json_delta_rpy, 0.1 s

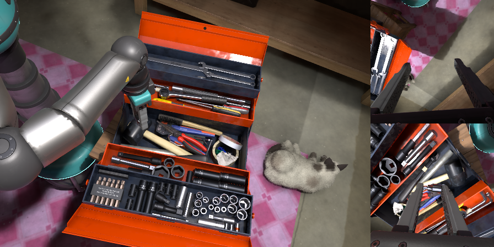R 302 -323 236, 2 -8 -100, -17 98 -8, 32. L 398 118 442, 0 0 -100, 0 100 0, 80. Camera 228 -680 897, 24 41 -88, 93 -35 9

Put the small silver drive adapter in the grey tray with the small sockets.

{"right": {"position": {"x": -10.7, "y": -20.0, "z": -0.4}, "rotation": {"roll": -0.4, "pitch": -0.3, "yaw": -4.2}, "grip": 0.00}}
